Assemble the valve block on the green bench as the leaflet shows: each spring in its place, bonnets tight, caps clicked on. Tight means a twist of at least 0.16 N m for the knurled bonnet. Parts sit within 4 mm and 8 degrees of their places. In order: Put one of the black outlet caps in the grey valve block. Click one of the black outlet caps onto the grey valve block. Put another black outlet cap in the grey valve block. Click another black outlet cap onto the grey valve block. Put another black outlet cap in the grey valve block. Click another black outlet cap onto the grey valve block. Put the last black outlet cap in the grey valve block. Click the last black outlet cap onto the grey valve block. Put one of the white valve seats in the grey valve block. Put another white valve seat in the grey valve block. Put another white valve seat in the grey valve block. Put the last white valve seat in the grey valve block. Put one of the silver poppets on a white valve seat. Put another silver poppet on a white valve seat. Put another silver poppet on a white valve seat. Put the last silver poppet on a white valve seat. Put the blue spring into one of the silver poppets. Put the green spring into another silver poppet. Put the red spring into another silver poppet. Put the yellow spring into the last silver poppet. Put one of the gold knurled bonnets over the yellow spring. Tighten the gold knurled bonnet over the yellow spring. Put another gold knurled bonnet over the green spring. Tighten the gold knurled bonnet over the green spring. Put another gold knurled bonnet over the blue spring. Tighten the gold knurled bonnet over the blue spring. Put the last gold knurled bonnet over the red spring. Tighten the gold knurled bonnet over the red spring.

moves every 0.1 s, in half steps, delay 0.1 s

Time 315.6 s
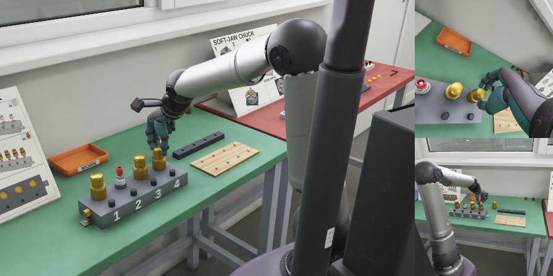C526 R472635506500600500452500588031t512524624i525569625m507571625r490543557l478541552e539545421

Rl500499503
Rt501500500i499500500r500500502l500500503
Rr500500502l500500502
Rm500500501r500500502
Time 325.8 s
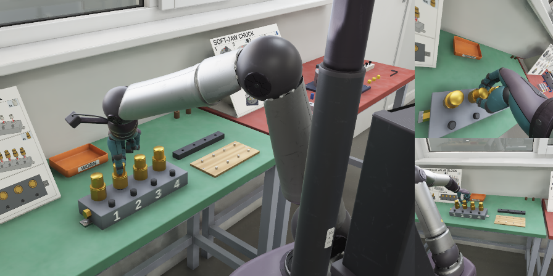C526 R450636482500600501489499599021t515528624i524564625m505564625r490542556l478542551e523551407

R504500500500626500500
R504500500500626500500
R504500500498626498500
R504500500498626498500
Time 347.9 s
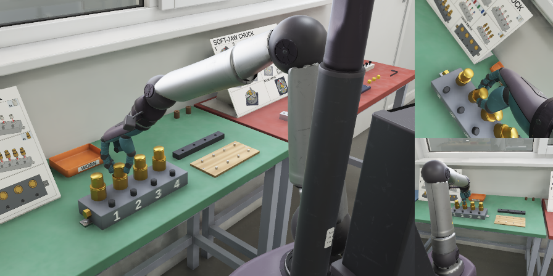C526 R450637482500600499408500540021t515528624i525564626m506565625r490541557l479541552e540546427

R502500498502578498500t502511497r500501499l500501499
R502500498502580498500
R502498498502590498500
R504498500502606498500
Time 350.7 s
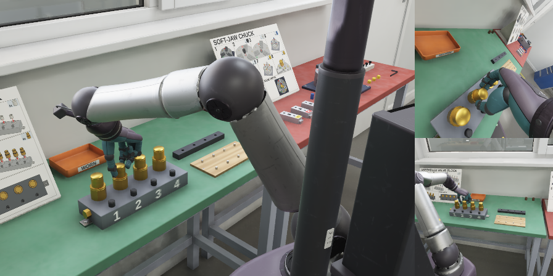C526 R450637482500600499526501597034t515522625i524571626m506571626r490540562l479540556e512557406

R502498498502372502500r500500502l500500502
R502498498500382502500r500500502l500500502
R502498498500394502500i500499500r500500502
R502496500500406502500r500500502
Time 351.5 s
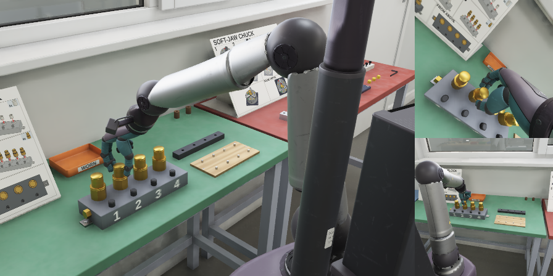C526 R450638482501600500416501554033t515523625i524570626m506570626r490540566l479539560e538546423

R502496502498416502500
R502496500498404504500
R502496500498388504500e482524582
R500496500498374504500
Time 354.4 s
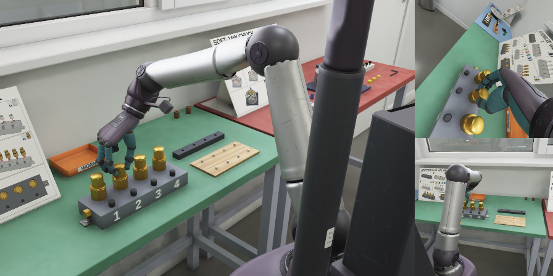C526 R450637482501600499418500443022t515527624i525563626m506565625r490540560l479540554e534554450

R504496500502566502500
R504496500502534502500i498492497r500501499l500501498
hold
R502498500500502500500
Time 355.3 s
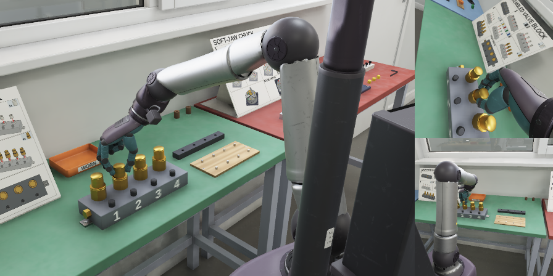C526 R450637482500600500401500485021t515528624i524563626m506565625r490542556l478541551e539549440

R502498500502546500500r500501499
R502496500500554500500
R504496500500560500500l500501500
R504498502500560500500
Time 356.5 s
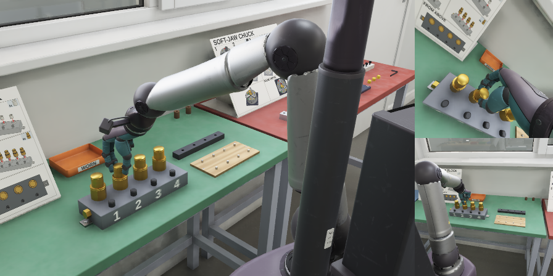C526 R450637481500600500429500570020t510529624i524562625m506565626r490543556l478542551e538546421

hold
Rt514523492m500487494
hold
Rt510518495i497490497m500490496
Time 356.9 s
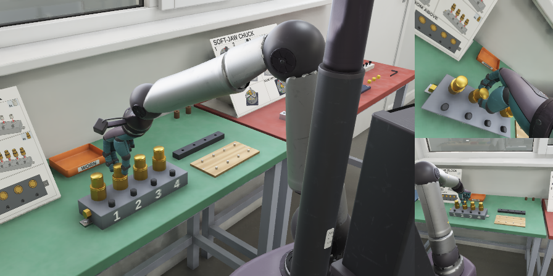C526 R450637482500600500432500574020t511529624i525562625m506565625r490543556l478542551e537546420

Rt503506499i499496499m499497499
R504494500t499499500i500501500m499501500
R504490500t499497500i500503500m499503500
R504486500500502500500t500496500i500504500m500505500
R504480500t502493500i499508499m500507500r500498503l501498503
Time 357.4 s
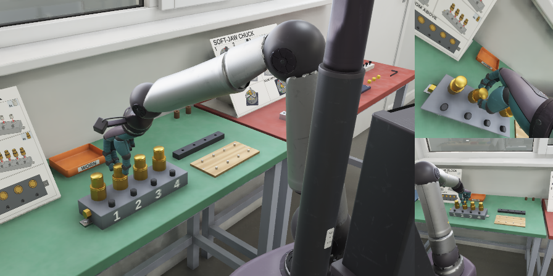C526 R450637482500600500433500574024t511527624i525565626m505567626r490543556l478542551e537546420

R502478498t503495500m501504500r500499503l500499503
R502482498t503498500i499504500r500498506l500499504
R502490498t502500500r500499504l500499502
Rl501498504
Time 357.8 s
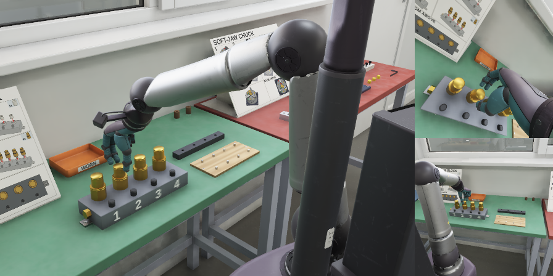C526 R450634482500600500433500575037t513521624i524573625m506572626r490542560l478541554e539545419

Rt501500500r500500502
Rr500500502l501499503
Rr500500502
R502488500t500488500i500511500m500512500r500500502
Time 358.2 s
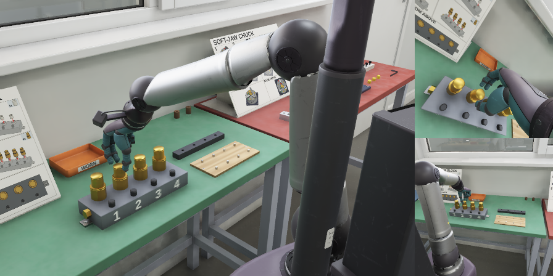C526 R450633482500600500433500575036t515521624i524573625m506572626r490541564l479539558e539545419

R502470500t500483500i500517500m500517500l500501501
R506440496i500514500
R514410490
R528390482
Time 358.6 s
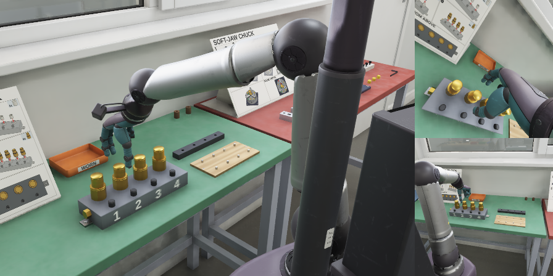C526 R450627482500600500433500575068t515506624i524589626m506588626r490541565l479539559e540545419

R544384472
R556400464
R562428458
R552458464
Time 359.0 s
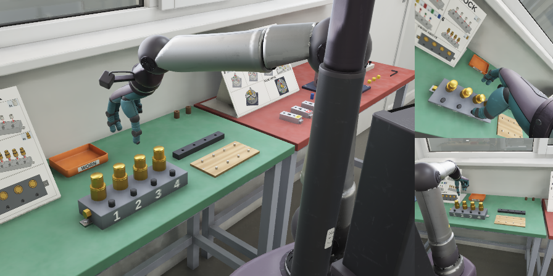C526 R457609477500600500433500575070t515504624i524589626m506589626r490541566l479539559e553543417

hold
hold
hold
hold
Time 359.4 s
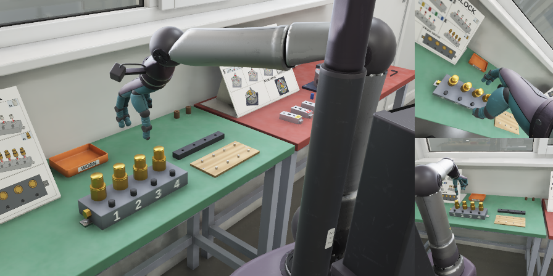C526 R462606473500600500433500575070t515504624i524589626m506589626r490541566l479539559e562543416

hold
hold
hold
hold
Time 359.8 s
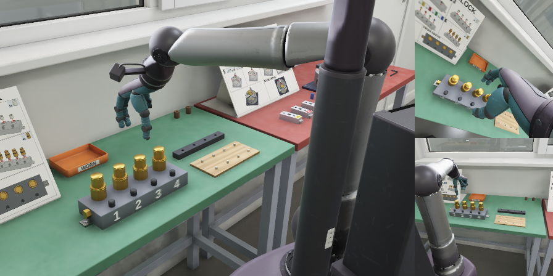C526 R462606473500600500433500575070t515504624i524589626m506589626r490541566l479539559e562543416

hold
hold
hold
hold
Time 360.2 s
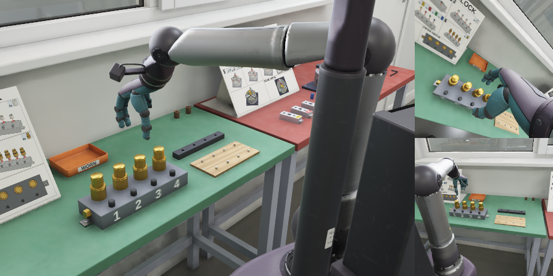C526 R462606473500600500433500575070t515504624i524589626m506589626r490541566l479539559e562543416

done
